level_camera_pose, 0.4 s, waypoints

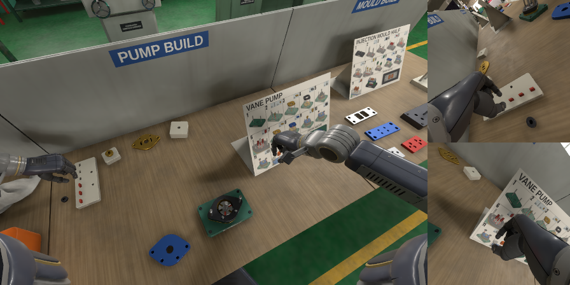R 221 554 355, 0 100 0, -39 0 92, 5, tips 15 32 124, 16 62 126, 6 43 74, -10 41 66, -21 39 60. L -525 635 312, 8 100 4, -87 9 -49, 5, tips 15 -32 124, 15 -62 126, 6 -43 74, -10 -40 66, -21 -39 59. Base. Head 0 53. Camera 706, 0 80 60, 100 0 0
R555638339500600500461500592005t500500500i500500500m500500500r500500500l500500500 L369659328508600504413509451005t500500500i500500500m500500500r500500500l500500500 B500500500 E500500

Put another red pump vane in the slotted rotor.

Rm500500499l501499499 L372669327509600505413510452006t500500501i500499499r500500499
